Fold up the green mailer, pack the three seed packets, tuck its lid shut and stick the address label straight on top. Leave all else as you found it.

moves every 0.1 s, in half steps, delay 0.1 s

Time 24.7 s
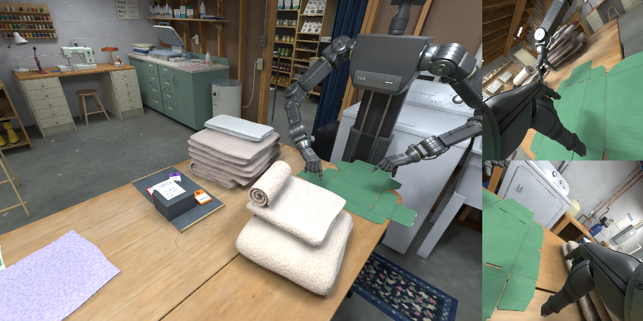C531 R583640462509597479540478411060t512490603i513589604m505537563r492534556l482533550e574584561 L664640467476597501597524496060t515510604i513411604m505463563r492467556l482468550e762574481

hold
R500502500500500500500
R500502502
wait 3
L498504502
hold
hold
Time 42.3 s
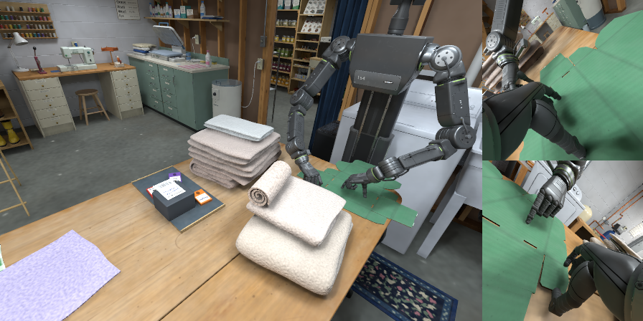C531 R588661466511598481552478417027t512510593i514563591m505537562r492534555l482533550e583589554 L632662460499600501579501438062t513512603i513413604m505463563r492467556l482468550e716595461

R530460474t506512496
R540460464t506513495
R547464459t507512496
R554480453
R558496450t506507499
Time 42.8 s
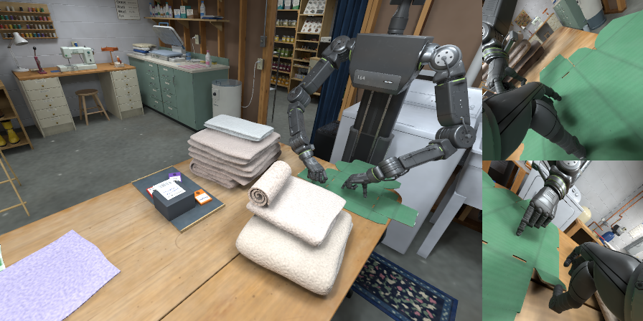C531 R591652463511598481552478418021t513516589i514563591m505537562r492534555l482533550e579586555 L632661460498600501579502439061t513513603i513415605m505463563r492467556l482468550e716595461

R556514453 Lt496486503
R551526456t504498502
R543530459t502495503 Lt496487503
R538532464t499495503
R533542469t498495503
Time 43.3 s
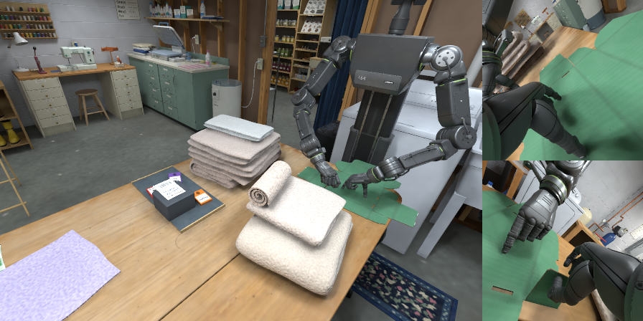C531 R602653454512597481552478418015t519522588i514563591m505537562r492534555l482533550e584588547 L633661460499600501579501439061t513512603i513414604m505463563r492467556l482468550e716595461

R526548475t497495502 Lt495487503
R517554481t497496502
R510554486t496497501
R504544491
Rt497499500
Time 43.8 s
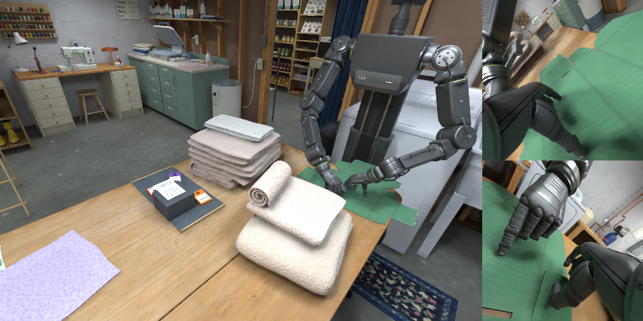C531 R607661449512597481552477418021t515516591i514563591m505537562r492534555l482533550e593590540 L633662460499600501579502439061t513512603i513414604m505463563r492467556l482468550e716595461

Lt495487503
hold
Rt498498503
Lt496486503
hold
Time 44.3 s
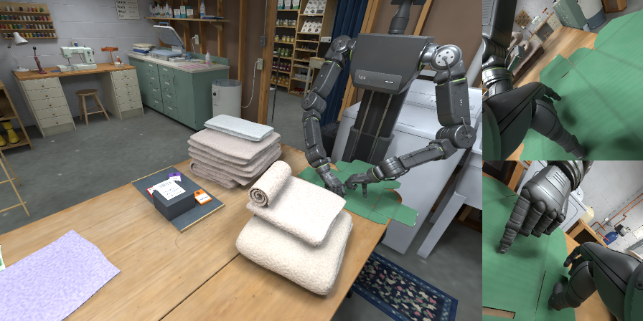C531 R607662449511598482552478417021t514517589i514563591m505537562r492534555l482533550e594589538 L633662460498600501579502439061t512512603i512414604m505463563r492467556l482468550e716595461

R499514496 Lt497486503
R496490499t497498504 Li504511503
R491462504e450490536
R478442514 Lt497485503
R465434529
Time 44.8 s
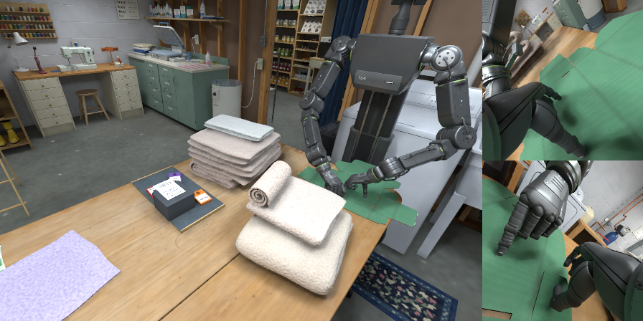C531 R606659449511598482552478417022t512515592i514563591m505537562r492534555l482533550e592589540 L633661460499600501579501439061t513511603i513413605m505463563r492467556l482468550e716595461

R445440553
R431448564t502501498 Lt495486503
R441464554t502502498 Lt495487502
R461480532
R484494513t501501499 Li501511502
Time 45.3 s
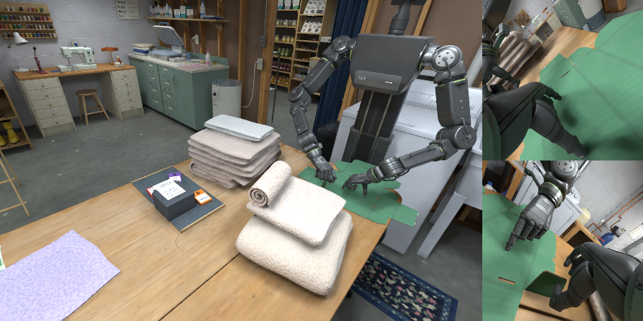C531 R596648459512597481552478417022t513516591i514563591m505537562r492534555l482533550e579586553 L632661460499600501579501439061t513512603i514414605m505463563r492467556l482468550e716595461

hold
Lt494487502
Lt494487503
hold
hold
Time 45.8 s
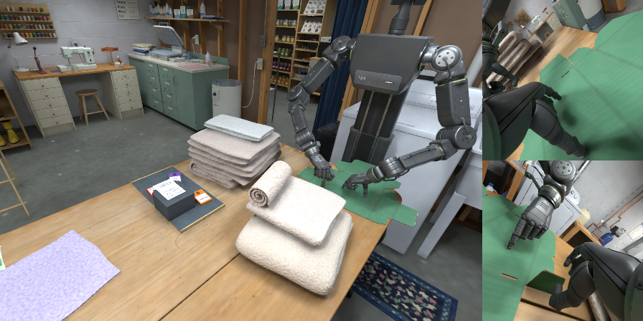C531 R595647460512597481552478418021t513516591i514563591m505537562r492534555l482533550e577585555 L633661460499600501579501439061t513512603i513413604m505463563r492467556l482468550e716595461

Lt494488502
hold
hold
R511510528500496500500
R525514558500490500500
R541520590500484500500e482498577
